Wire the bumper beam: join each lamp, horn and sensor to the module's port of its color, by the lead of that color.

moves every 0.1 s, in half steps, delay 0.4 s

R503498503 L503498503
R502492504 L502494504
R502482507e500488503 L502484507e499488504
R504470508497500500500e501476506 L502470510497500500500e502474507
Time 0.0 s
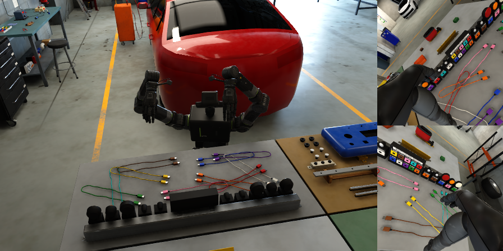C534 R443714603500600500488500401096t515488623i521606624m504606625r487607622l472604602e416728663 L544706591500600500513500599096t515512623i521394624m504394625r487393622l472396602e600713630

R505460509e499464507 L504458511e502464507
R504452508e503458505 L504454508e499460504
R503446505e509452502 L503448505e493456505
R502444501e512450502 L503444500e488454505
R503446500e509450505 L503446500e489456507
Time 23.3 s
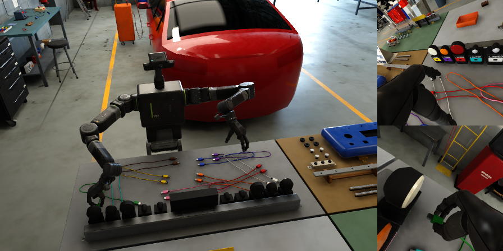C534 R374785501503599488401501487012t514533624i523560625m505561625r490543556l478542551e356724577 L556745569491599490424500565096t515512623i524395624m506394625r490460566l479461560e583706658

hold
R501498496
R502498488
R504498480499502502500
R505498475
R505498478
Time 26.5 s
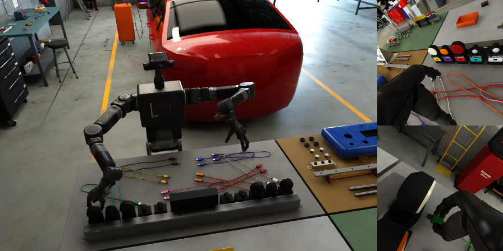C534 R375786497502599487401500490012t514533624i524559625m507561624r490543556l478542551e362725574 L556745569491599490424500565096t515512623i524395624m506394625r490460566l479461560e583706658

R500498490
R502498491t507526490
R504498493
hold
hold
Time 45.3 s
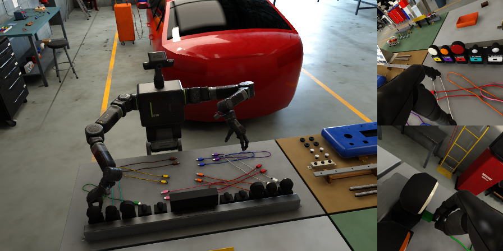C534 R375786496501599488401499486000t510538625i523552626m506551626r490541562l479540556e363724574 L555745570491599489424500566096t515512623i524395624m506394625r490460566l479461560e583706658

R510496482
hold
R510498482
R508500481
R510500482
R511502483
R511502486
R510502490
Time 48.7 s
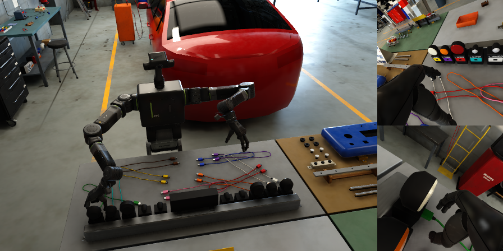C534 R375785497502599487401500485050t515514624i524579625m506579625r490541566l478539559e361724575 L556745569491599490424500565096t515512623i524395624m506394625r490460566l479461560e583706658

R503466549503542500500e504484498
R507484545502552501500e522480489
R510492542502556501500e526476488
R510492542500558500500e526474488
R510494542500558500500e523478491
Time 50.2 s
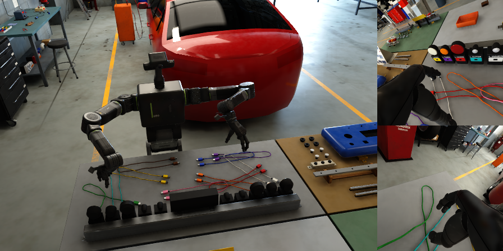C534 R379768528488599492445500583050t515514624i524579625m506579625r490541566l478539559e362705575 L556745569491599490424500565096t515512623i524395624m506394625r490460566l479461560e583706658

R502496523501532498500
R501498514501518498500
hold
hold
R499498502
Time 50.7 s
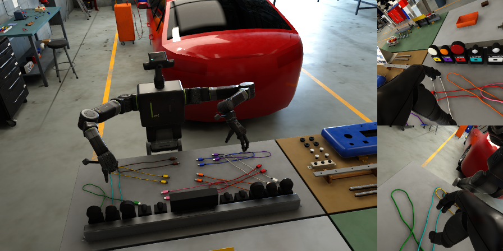C534 R382766537486599498490500599050t515514624i524579625m506579625r490541566l478539559e358703577 L556745569491599490424500565096t515512623i524395624m506394625r490460566l479461560e583706658

hold
B500501501
B501507505
B502518513
B503532523
R510494503499500502500 B503543531
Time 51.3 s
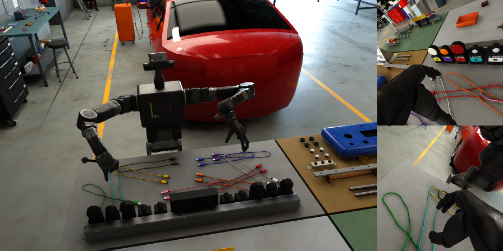C534 R382766539487599500498500600050t515514624i524579625m506579625r490541566l478539559e356703578 L556745569491599490424500565096t515512623i524395624m506394625r490460566l479461560e583707658

B503551536
B504555540
B504555540
B504551537
B503545532
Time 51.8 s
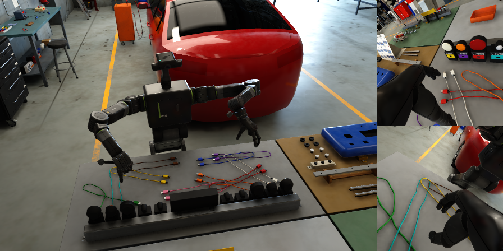C534 R407766536487599499490500600050t515514624i524579625m506579625r490541566l478539559e374703573 L578745579492599489419500559096t515512623i524395624m506394625r490460566l479461560e596707668

R492500501 B503536527
B502523518
B501511509
hold
hold
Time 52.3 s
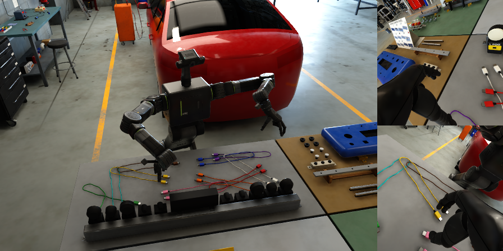C534 R453766535487599497476500597050t515514624i524579625m506579625r490541566l478539559e416703568 L616745602493599488412500548096t515512623i524395624m506394625r490460566l479461560e622707692

hold
hold
hold
hold
hold
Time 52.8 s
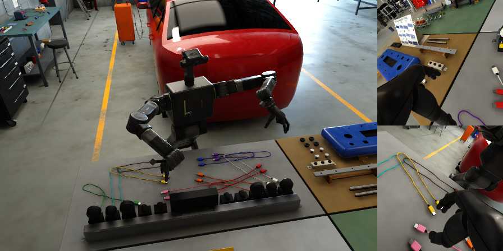C534 R459767535487599497474500597050t515514624i524579625m506579625r490541566l478539559e425703567 L620745605494599488411500546096t515512623i524395624m506394625r490460566l479461560e627706698

hold
R494518501t500502500i500499500m500499500
R493540499t500507500i500493500m500493500
R490564500t500511500i500489500m500489500 L499498502
R488580498500498500500t500509499i500496500m500496500r500500499
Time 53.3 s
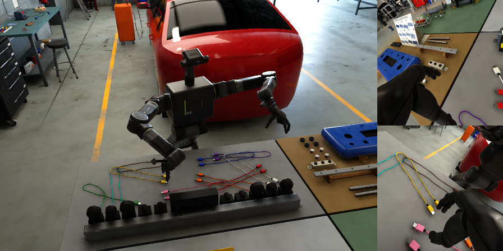C534 R460766535487599496474500597050t515514624i524579625m506579625r490541566l478539559e425703567 L622745606494599488411500546096t515512623i524395624m506394625r490460566l479461560e627707698

R487586500t499500500r500499500
R490580500t500502500i500497500m500497500
R492562501t501509498i499494499m500494499r500500499
R494544501t502525493i499487497m500487496r500500497l501500498
R499528502t500501500i500499500m500499500r499500500l501500501
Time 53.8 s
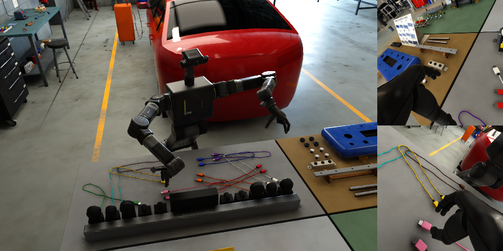C534 R458781535487599497473500596033t515524624i524572625m506572625r490541566l478539559e426709566 L622745606494599488411500546096t515512623i524395624m506394625r490460566l479461560e627707698

R499518502t500506499i500496500m500496500r499500500l501500500
R497512503t498485505i501505502m500505503r500500502l500500501
Rt497483505
Rt496480505
Rt496483503
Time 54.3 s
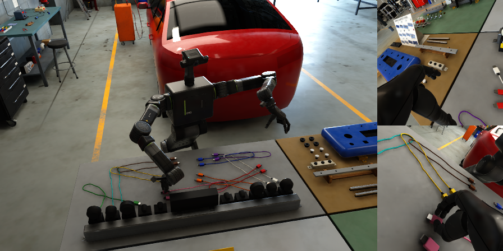C534 R457794534487599496473500596011t517538620i523565624m506564623r490540565l479539559e428716565 L622745606494599488411500546096t515512623i524395624m506394625r490460566l479461560e627707698

Rt499497500
Rt501505499
Rt501512499i500497500m500497500
R499498504500504500500i500495500m500495500
R498498506500506500500t500507499i500495500m500495500
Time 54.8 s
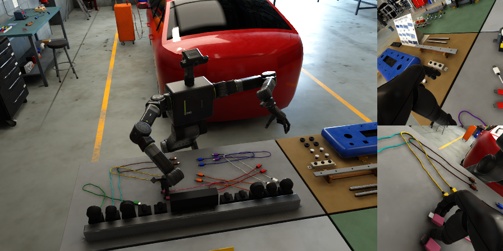C534 R457795535487599496473500596035t514518626i524568625m506568625r490540566l479539559e428717565 L622745606494599488411500546096t515512623i524395624m506394625r490460566l479461560e627707698

R498498506500506500500t500506500i500495500m500495500
R499496504500504500500t500505500i500495500m500495500
Rt500502500i500494500m500495500
R499498502t500503498i499498499m500499499
R499500502t501508497i499497498m500498498r500500498l500500499
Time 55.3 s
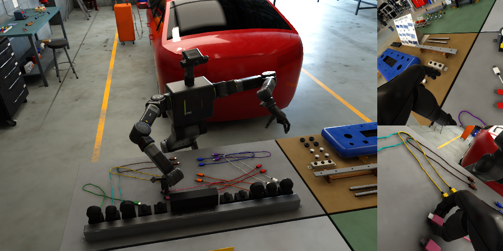C534 R457795535487599497476500597018t515530624i524563625m506563625r490540566l479539559e427717565 L622745606494599488411500546096t515512623i524395624m506394625r490460566l479461560e627707698

R499502502t502514496i499497498m500497498r500500497l500500497
R499506502i499495498m500495498
R497508500t501512497r500500497
R497506500t501511497r500500497l501501498
R497502500l501501498
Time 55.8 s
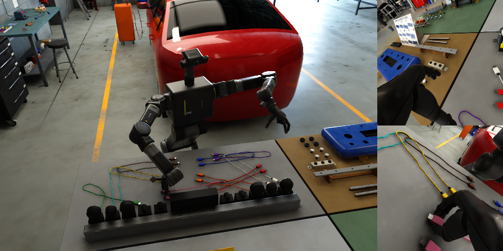C534 R457795536486599497477500597015t515531624i524561625m506561625r490540565l479539559e427717565 L622745606494599488411500546096t515512623i524395624m506394625r490460566l479461560e627707698

Rr500500497l501501498
hold
Rr500500497l500500498
hold
hold
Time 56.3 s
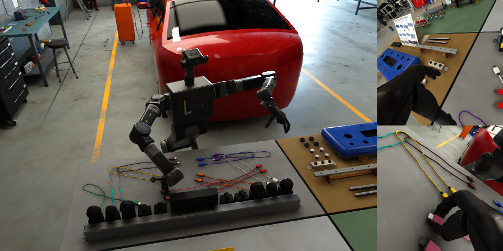C534 R457795536487599497477500597014t515532624i523561625m507561625r490540561l479540555e427718565 L622745606494599488411500546096t515512623i524395624m506394625r490460566l479461560e627707698

R497494500t501518494i499492497m499493497r499501499l500501499
R499484502t502526490i498488496m499489495
R502460501t503526490i498487496l500501499
R507438504499494502500m499488495r500501499e497462503
R524422512499482504500e513452500
R544416519496468507500r500501499l500500499
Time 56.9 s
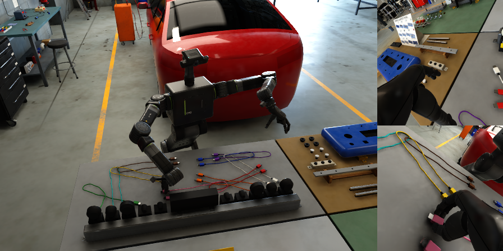C534 R457794536487599497477500597013t515533624i524561625m506561625r490541557l479541552e427717565 L622745606494599488411500546096t515512623i524395624m506394625r490460566l479461560e627707698

R563418524495454512500
R574422527494446513500
R578426531493442512500r500502499e567446504
R577426530491442511500e574428514
R578426531488442511500e577422523
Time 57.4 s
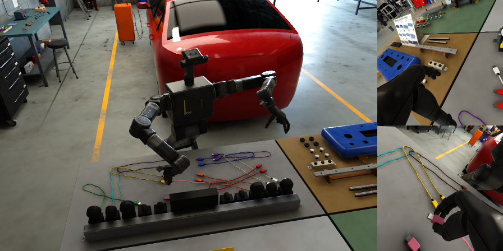C534 R463778538484598493461500592013t515533624i523561625m506561625r490542556l478542551e429708565 L621745606494599488411500546096t515512623i524395624m506394625r490460566l479461560e627706698

R575428531488444511500e574420533
R574426530488444508500e567426538
R574426530488442505500e564422548
R571424530486442504500e552428551
R569420529483442504500e540436549
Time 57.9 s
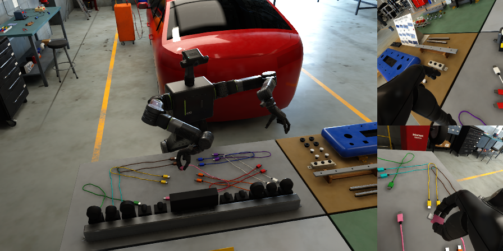C534 R484758545481595475420500560012t515533624i523561625m506561625r490543556l478542551e446692568 L622745606494599488411500546096t515512623i524395624m506394625r490460566l479461560e627707698

R565418528480444502500
R562412525479446501500
R559408526477446499500
R559408526477446496500
R559408526478444492500
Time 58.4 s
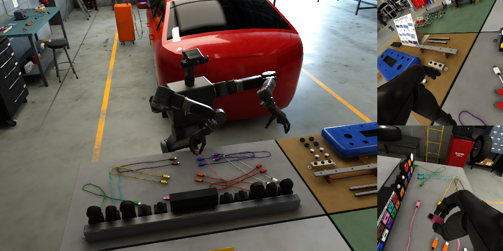C534 R504738551494590456401500512012t515533624i523561625m506561625r490543555l478542551e461673579 L622745606494599488411500546096t515512623i524395624m506394625r490460566l479461560e627707698

R559406523478444489500
R556408520479446488500e469462534
R556408520479446488500e464472525
R557408522482444485500e460486508
R557406519483444483500e457496498
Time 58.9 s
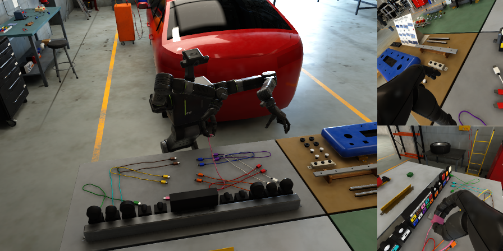C534 R522714557523578442407500463012t515533624i523560625m506561625r490543555l478542551e461660591 L622745606494599488411500546096t515512623i524395624m506394625r490460566l479461560e627707698

R548402514483450480500e456496500
R538398511484458479500
R526388509485466474500
R516382506485472472500
R507380504486478470500
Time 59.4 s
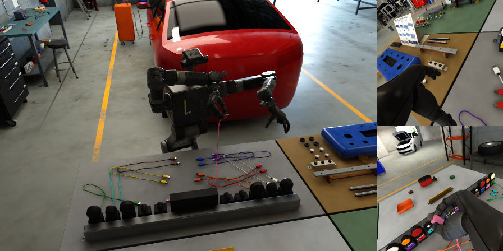C534 R539690563559563451436500423012t515533624i523560625m506561625r490543555l478542551e451654595 L622745606494599488411500546096t515512623i524395624m506394625r490460566l479461560e627707698

R506382502487480471500
R506382499489480473500e479496506
R506384499490482474500
R503390500494488479500
R500398500496492486500
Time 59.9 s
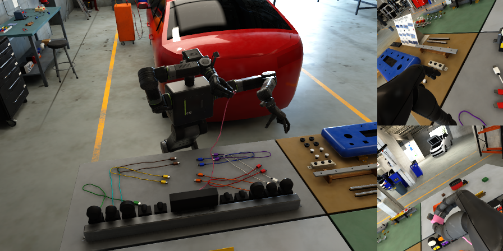C534 R546659565583541463459500409012t515533624i523560625m506561625r490543555l478542551e441654595 L622745606494599488411500546096t515512623i524395624m506394625r490460566l479461560e627707698

R499404502
R497406500
R497408500500500497500
R497408500
R497410500
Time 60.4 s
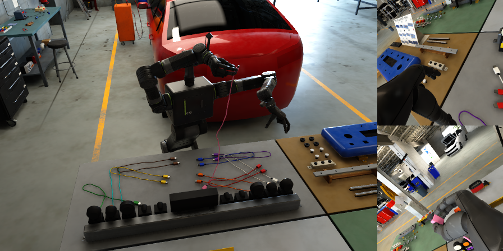C534 R548630565593523471470500404012t515533624i523560625m506561625r490543555l478542551e440652597 L622745606494599488411500546096t515512623i524395624m506394625r490460566l479461560e627707698

R497418500
R497438500
R496458499498502496500
R494478498
R494490498498500499500
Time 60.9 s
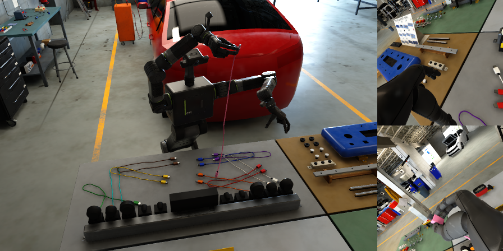C534 R548606566593523472471501404012t515533624i523560625m506561625r490543555l478542551e450648604 L622745606494599488411500546096t515512623i524395624m506394625r490460566l479461560e627707698

hold
hold
hold
hold
hold
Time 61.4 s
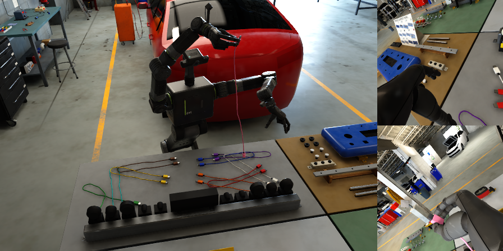C534 R548599566593521471471500404012t515533624i523560625m506561625r490543555l478542551e456646609 L622745606494599488411500546096t515512623i524395624m506394625r490460566l479461560e627707698

R495500496
hold
hold
hold
hold
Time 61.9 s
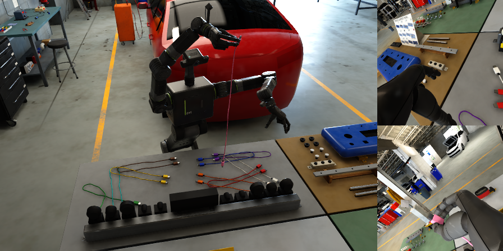C534 R548599566593521471471500404012t515533624i523560625m506561625r490543555l478542551e456646609 L622745606494599488411500546096t515512623i524395624m506394625r490460566l479461560e627707698

hold
hold
hold
B500498498
B499488488
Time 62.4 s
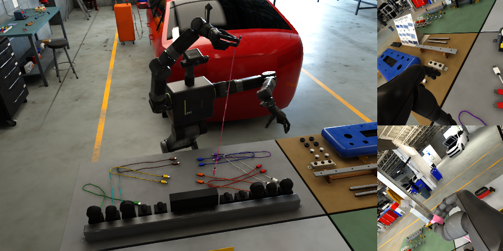C534 R548599565593521471471500404012t515533624i523560625m506561625r490543555l478542551e456646608 L622745606494599488411500546096t515512623i524395624m506394625r490460566l479461560e627707698

B496472474
B494458460
B492449451
B492446449
B492448452
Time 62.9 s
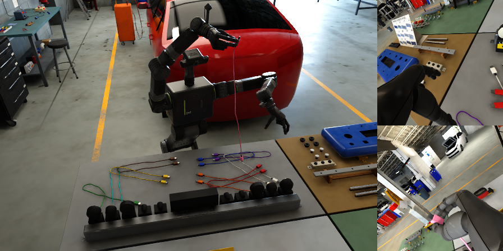C534 R545599564592522469468499405012t515533624i523560625m506561625r490543555l478542551e454646608 L619746603493599488412499548096t515512623i524395624m506394625r490460566l479461560e626707696

B494457459
B496471471
B498487486
hold
hold
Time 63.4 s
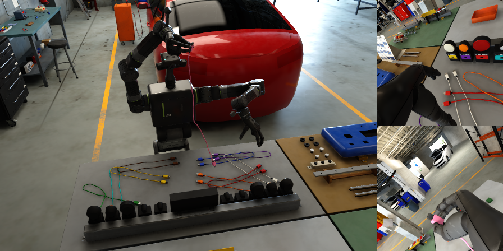C534 R492599549586521453452501412012t515533624i523560625m506561625r490543555l478542551e416646610 L573744575492599490422500563096t515512623i524395624m506394625r490460566l479461560e602706667

hold
hold
hold
hold
Rt502525491i498487495
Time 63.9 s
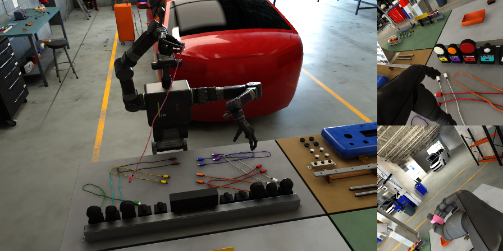C534 R488599550584522450449499414012t515533624i523560625m506561625r490543555l478542551e407646613 L568746571491599490424500565096t515512623i524395624m506394625r490460566l479461560e594707660

hold
hold
hold
hold
hold
